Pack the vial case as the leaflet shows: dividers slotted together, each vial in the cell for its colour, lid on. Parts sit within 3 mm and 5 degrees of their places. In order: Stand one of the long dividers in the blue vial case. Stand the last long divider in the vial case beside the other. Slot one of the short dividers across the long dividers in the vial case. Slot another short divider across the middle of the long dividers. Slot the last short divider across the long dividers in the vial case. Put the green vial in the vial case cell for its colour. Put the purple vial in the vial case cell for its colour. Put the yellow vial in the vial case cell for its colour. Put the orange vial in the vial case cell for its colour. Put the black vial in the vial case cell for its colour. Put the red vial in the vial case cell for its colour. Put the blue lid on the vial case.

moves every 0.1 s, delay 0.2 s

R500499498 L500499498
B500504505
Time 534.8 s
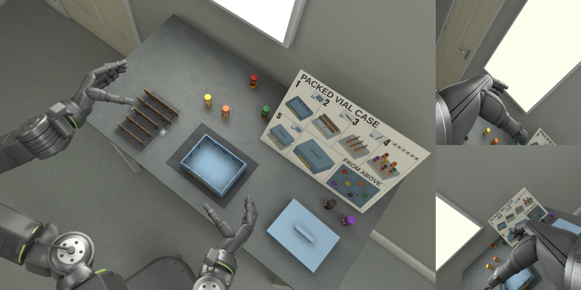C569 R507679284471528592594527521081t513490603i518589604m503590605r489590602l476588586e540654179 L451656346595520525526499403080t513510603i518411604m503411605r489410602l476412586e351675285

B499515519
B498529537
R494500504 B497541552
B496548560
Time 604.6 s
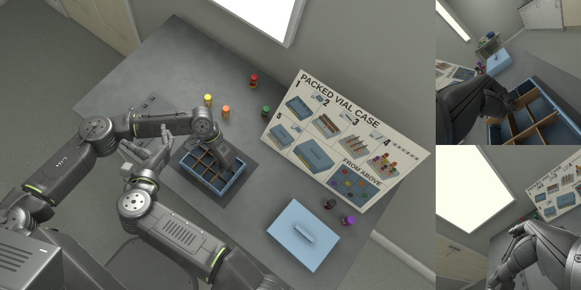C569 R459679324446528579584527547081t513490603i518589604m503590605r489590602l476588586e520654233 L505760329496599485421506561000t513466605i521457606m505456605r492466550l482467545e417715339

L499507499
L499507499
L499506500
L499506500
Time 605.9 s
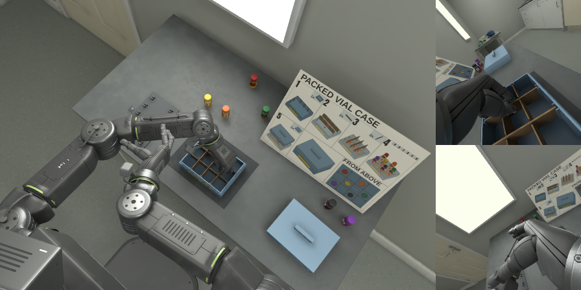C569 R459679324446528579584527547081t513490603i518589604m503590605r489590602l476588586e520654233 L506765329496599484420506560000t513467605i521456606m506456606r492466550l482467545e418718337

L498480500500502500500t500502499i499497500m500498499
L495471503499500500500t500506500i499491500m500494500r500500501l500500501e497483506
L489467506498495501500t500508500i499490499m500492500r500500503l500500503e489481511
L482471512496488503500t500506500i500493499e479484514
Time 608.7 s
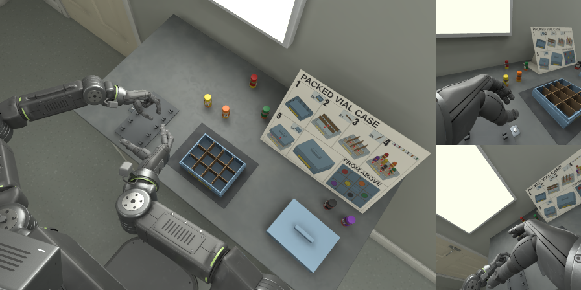C569 R458679324446528579584527547081t513490603i518589604m503590605r489590602l476588586e520654233 L448743372549575456432502427018t513476604i520445605m506446605r492467555l482468550e345706341

L467494519495478493500
L467495519496477492500
L468495519496477492500
L469495518497479492500
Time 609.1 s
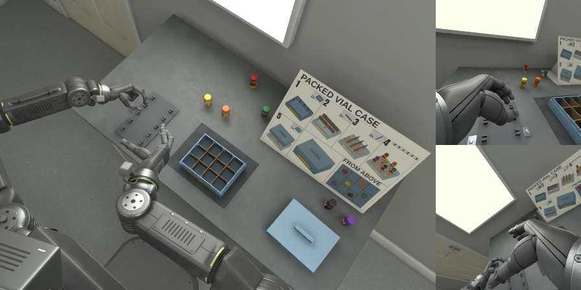C569 R458679324446528579584527547081t513490603i518589604m503590605r489590602l476588586e520654233 L438741379565568466453501412018t513476604i520445605m506446605r492467555l482468550e336704335

L472495516497480493500
L476495513498483494500
L481496510498487495500
L489497506499492497500
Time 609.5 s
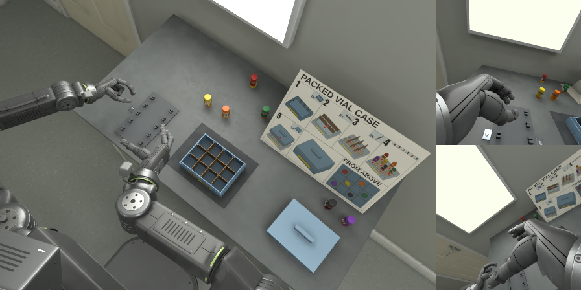C569 R458679324446528579584527547081t513490603i518589604m503590605r489590602l476588586e520654233 L428740386577561481476501403018t513476604i520445605m506446605r492467555l482468550e329702330

hold
L499499500
hold
hold
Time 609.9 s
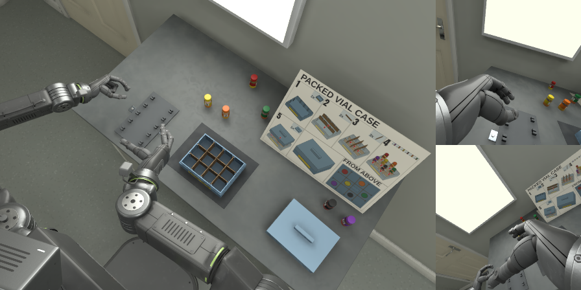C569 R458679324446528579584527547081t513490603i518589604m503590605r489590602l476588586e520654233 L425739389581558488485500401018t513476604i520445605m506446605r492467555l482468550e326701327

hold
hold
hold
L501499498
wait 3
B501499500
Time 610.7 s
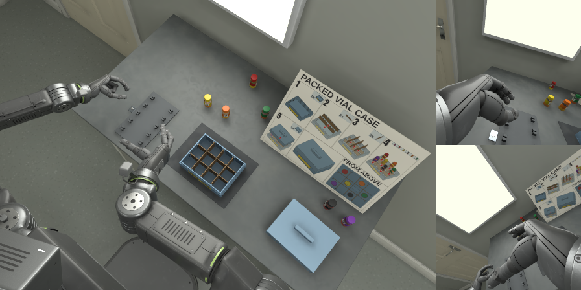C569 R458679324446528579584527547081t513490603i518589604m503590605r489590602l476588586e520654233 L425739389581558488485500401018t513476604i520445605m506446605r492467555l482468550e326701327

B507495500
B518487500
B530477500
B539470500
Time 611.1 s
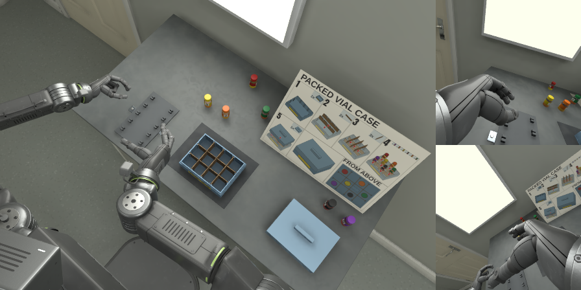C569 R459679325446528579584527547081t513490603i518589604m503590605r489590602l476588586e521654234 L426739389581557488485500401018t513476604i520445605m506446605r492467555l482468550e328701328

B543466499
B544466499
L498499498 B540469500
B532476500
